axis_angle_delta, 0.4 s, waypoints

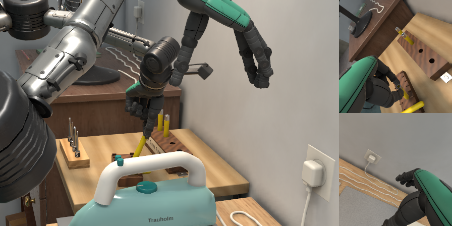R 596 -156 1141, 0 0 -100, 100 0 0, 96, tips 15 -12 123, 21 106 124, 4 106 125, -13 107 122, -28 104 102. L 578 261 914, -12 -1 -99, -1 -100 1, 3, tips 15 -33 124, 16 -58 126, 6 -43 72, -10 -40 64, -21 -39 58. Base. Camera 369 -829 1311, 22 93 -30, 97 -22 4

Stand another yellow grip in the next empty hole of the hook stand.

right position: 0.0 0.0 0.0; thumb: 0.0 0.0 0.0
left position: 0.0 0.0 2.9; rotation: 0.25 0.97 0.06 0.7; gripper: 0.0; thumb: 0.0 -0.3 -0.1; index: 0.1 0.3 -0.1; middle: 0.0 0.0 0.0; ring: 0.0 0.0 0.0; little: 0.0 0.0 0.0
base: 0.0 0.0 0.0
